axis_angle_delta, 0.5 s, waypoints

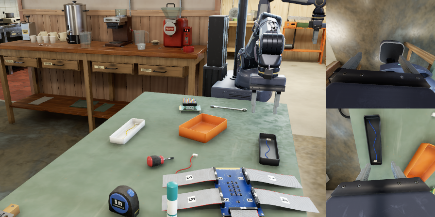R 189 -781 135, 0 0 -100, -99 -16 0, 60. L 371 246 256, 0 0 -100, 0 -100 0, 110. Base. Camera 250 -1838 496, -36 87 -33, 92 38 0

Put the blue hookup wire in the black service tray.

done
